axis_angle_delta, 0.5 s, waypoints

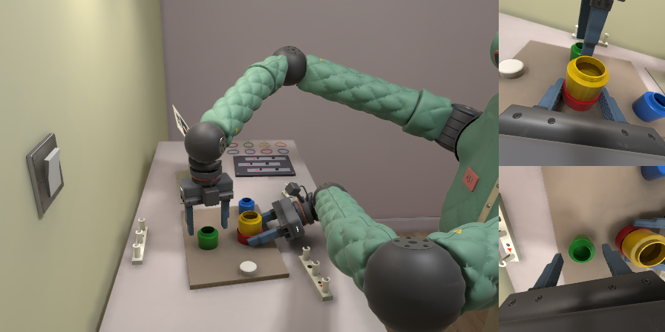R 822 19 64, 0 0 -100, -96 -28 0, 70. L 719 2 28, 93 5 -37, 5 -100 0, 61. Camera 814 861 597, -9 -91 -41, -100 9 2

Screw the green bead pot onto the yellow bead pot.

right position: 0.0 0.1 -2.1; rotation: 0.18 -0.98 0.05 0.1
left position: 0.0 0.0 -0.1; rotation: -0.87 0.49 -0.03 0.3; gripper: 5.5
